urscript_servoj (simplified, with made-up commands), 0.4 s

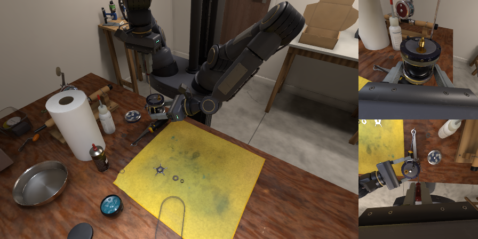R joints -36 35 14 74 -20 87 -135, 407 64 242, 0 2 -100, 13 -99 -2, 11. L joints 42 34 27 125 65 41 28, 412 99 71, 30 -89 -34, -95 -32 -1, 69. Torso joints 528. Base. Camera 863 514 594, -60 -41 -69, -56 83 0
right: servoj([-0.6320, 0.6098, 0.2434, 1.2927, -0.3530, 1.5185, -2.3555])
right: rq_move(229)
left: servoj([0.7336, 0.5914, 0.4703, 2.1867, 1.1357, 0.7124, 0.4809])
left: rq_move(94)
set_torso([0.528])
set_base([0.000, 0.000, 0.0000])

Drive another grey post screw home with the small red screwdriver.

right: servoj([-0.7480, 0.5962, 0.0518, 1.3029, -0.2618, 1.4947, -1.4354])
right: rq_move(255)
left: servoj([0.7368, 0.5919, 0.4720, 2.1863, 1.1373, 0.7209, 0.4803])
left: rq_move(117)
set_base([0.000, 0.000, 0.0001])
